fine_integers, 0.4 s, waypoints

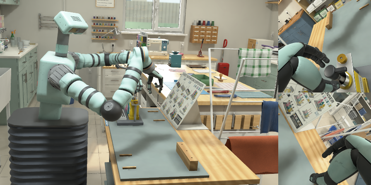R 496 -263 274, 0 0 -100, 94 34 0, 26, tips 12 13 104, 13 66 106, 6 36 62. L 447 49 206, -5 -8 -100, -52 85 -4, 40, tips 13 -13 104, 20 -65 105, 5 -65 105. Base. Camera 164 -1729 631, 17 96 -24, 99 -16 5
49639,-26350,27398,18028,25715,36,2568,1226,1277,10422,1255,6577,10560,553,3632,6227,44742,4926,20569,8338,-29566,925,3995,1274,-1280,10441,1974,-6534,10541,527,-6536,10540,0,0,0

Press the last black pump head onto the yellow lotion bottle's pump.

49625,-26354,27411,18126,25611,-7,2706,1189,1281,10418,1261,6571,10480,555,3634,6239,43444,7620,23676,10039,-29039,781,4018,1289,-1232,10437,2059,-6620,10537,523,-6543,10535,5,-18,-1
